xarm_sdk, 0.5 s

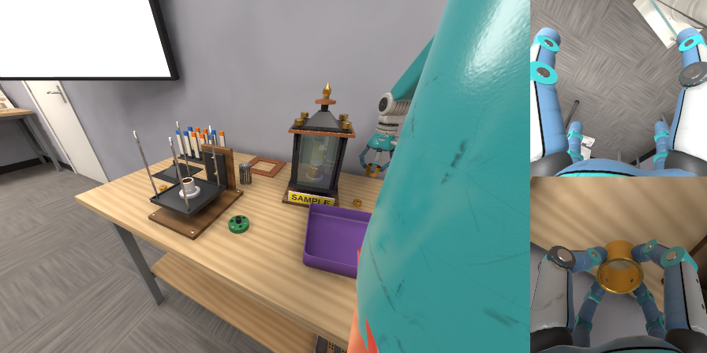R 145 -778 844, 1 0 -100, 100 3 1, 36, tips 0 -24 122, 26 0 122, 0 26 122, -24 0 122. L 271 331 1151, 1 1 -100, 0 -100 -1, 126, tips 0 73 123, 73 0 123, 0 -73 123, -73 0 123. Base. Head -54 29. Camera 129 -74 1123, 51 -71 -48, -81 -58 0
right.set_servo_cartesian([145.2, -777.9, 843.5, 179.6, 0.3, 91.9])
right.set_gripper_position(243)
right.move_thumb(0.0, -23.9, 122.4)
right.move_index(25.7, 0.0, 122.3)
right.move_middle(0.0, 25.6, 122.2)
right.move_ring(-23.9, 0.0, 122.2)
left.set_servo_cartesian([271.0, 330.8, 1151.0, -179.4, -0.4, 0.0])
left.set_gripper_position(850)
left.move_thumb(0.0, 72.7, 123.1)
left.move_index(72.8, 0.0, 123.1)
left.move_middle(0.0, -72.8, 123.1)
left.move_ring(-72.8, 0.0, 123.1)
base.move(0.0, 0.0, 0.0)
head.move(-54.4, 28.7)

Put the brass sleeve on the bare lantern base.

right.set_servo_cartesian([194.0, -761.9, 951.1, 179.5, -0.1, 94.8])
right.set_gripper_position(143)
right.move_thumb(0.0, 8.9, 100.5)
right.move_index(-18.1, 0.0, 89.4)
right.move_middle(0.0, -18.3, 89.3)
right.move_ring(18.0, 0.0, 89.3)
left.set_servo_cartesian([271.1, 331.1, 1150.9, -179.5, -0.4, 0.0])
base.move(-0.1, 0.0, 0.0)
head.move(-54.3, 28.7)
